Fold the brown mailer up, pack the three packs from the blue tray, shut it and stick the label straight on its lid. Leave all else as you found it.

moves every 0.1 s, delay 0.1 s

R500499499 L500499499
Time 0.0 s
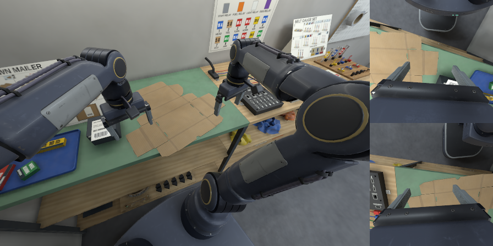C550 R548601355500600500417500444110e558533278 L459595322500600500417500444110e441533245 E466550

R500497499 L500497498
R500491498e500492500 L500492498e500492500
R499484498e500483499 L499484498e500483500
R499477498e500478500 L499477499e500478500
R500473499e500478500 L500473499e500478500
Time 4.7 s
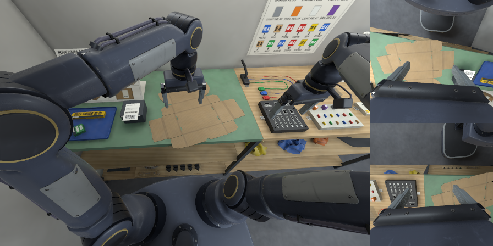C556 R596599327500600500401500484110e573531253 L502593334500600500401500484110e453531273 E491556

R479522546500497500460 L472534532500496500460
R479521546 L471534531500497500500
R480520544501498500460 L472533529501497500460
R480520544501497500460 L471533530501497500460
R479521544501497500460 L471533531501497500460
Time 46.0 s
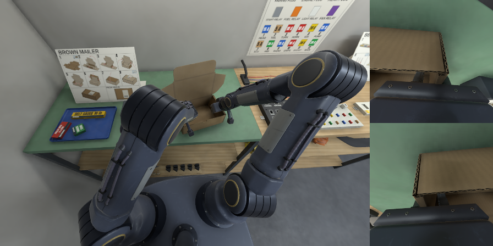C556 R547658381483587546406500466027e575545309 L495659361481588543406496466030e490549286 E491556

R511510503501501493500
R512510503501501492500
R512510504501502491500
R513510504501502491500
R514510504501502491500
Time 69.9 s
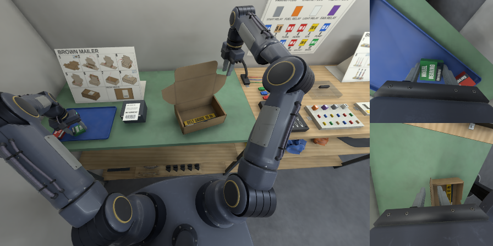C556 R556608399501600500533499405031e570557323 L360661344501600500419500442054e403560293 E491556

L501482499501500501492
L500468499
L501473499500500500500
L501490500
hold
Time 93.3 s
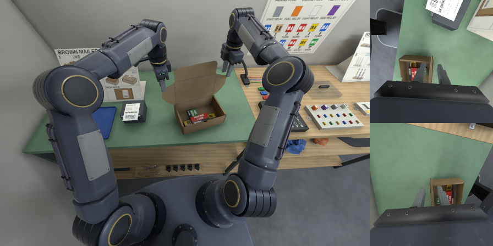C556 R556611400500600499533499405031e570557323 L478611372501600499468501595030e445548301 E491556

R499526500498500499469 L500526501498500499470
R499516499 L499517500
R499506499
R499499498500500500500 L499499499500500500500
hold
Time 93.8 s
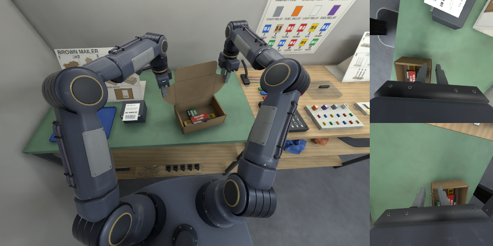C556 R555620400501600496533496406027e571560325 L478620373501600496468504595014e445551304 E491556

R499499499
hold
hold
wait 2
R500500498500501500500 L500499498500498500500
R501499494500510499500 L502499494500489500500
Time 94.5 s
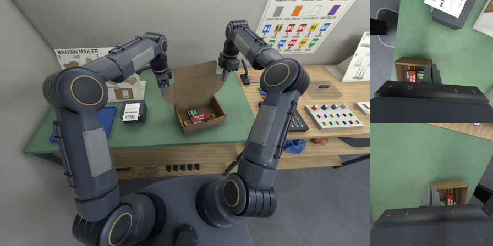C556 R555620400501600496532496406002e571560325 L478620373501600496468504595002e445551304 E491556

R502499488500521499500 L504499489500479501500
R502499485501527499500 L507499487500474501500
R500499484501529499500 L508499487500472501500
R499499485501528499500 L509499488501472501500
R497499485501528499500 L510499489501471501500
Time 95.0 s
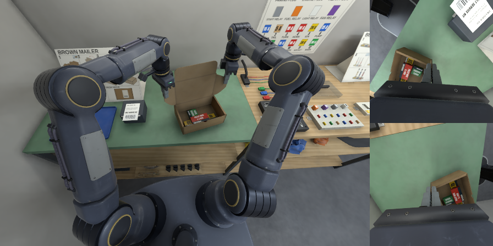C556 R556620394501600497492498400002e572555320 L480620368501600497433503574002e447547300 E491556

R496500485501528499500 L511500490501472501500
R495500485501528500500 L512500491501472501500
R494500485502528500500 L513500492502472501500
R493501485502528500500 L514501492502472501500
R492501486502528501500 L514501493503472500500
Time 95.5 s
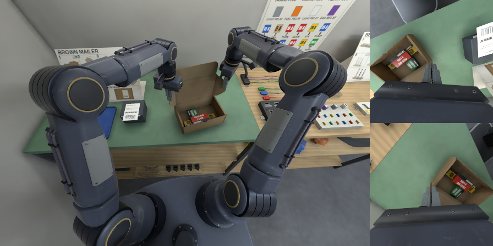C556 R554620387500600501444501417002e573548312 L487620364500600500405500531002e452543296 E491556

R491501487502528501500 L514501495503473500500
R490501488502528502500 L514501496503472500500
R490502489502526502500 L514502497504474500500
R493501492502517502500 L509501498503483500500
R496500496500507501500 Le497501503
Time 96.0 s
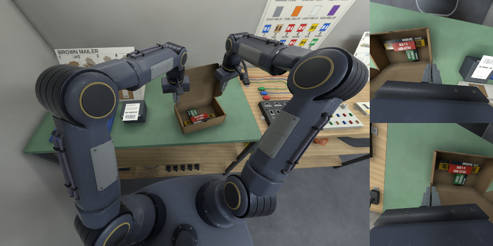C556 R550621382498600506412501453002e571542305 L494621362498600506402499483002e459541292 E491556

Le489503507
R496500498500506500500 L503500499501494500510
R492501494502517502500 L508501499503483499508
R493503491505519504500 L511504498510480501500
R497506490509510504500 L508507495519486505500
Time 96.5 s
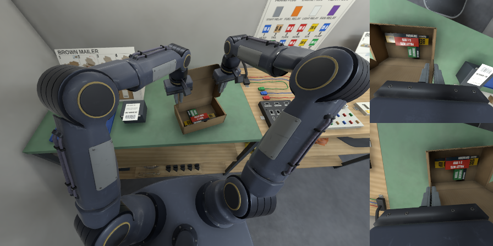C556 R548621380497600509405500470002e571541303 L496621362497600509406500465011e458542292 E491556

R501507489512502504500 L506508493526493509500
R502508489512500504500 L504509492529497511500
R502509491512500504500 L502510493528499511500e532493466
R502509491512500504500 L501511493528500511500e542499466
R502510492512500504500 L501511494528500511500
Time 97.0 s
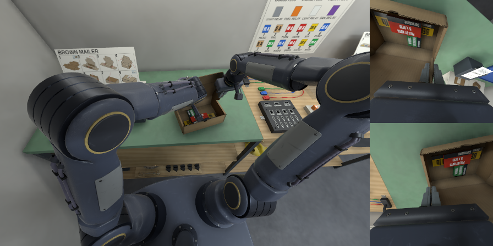C556 R548625376489594531403498474002e575536291 L499626359479583551410504456010e471536277 E491556

R502510492512500504500 L502511493528499512500
R502510492512499504500 L501510494528499512500
R502510493511500504500 L500510495528501512500e574546459
R501511493512500504500 L499510496528502513500e563552470
R500511494512500504500 L497510496527504514500e549552485
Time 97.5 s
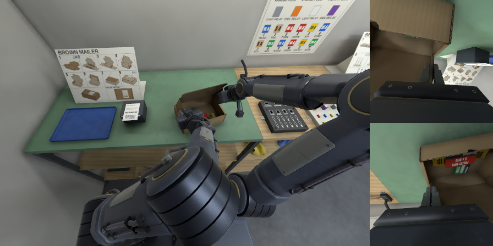C556 R549631372482583552404496473002e577534283 L499633357465543583409506459010e505549256 E491556

R500508495509500503500 L498507497521504511490e533540495
L499504498511503505500e515520500
Le504505500
R498500499
L500499499
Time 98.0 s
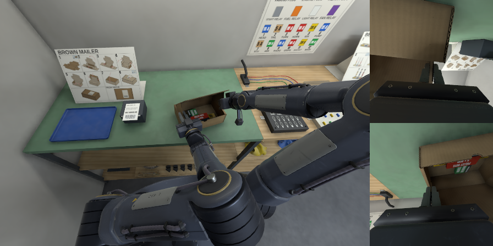C556 R550634371479577561404496473002e579535281 L498635356465517592407504464006e520564253 E491556

hold
hold
hold
R498500499500500500510
hold
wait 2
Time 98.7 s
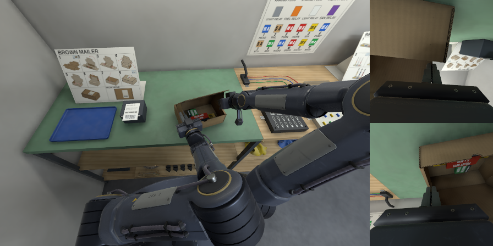C556 R550634371479577561404495473006e578534281 L499635356465517592407503464002e520564253 E491556

hold
hold
R500494495
R502484487
R505476481
R505474479
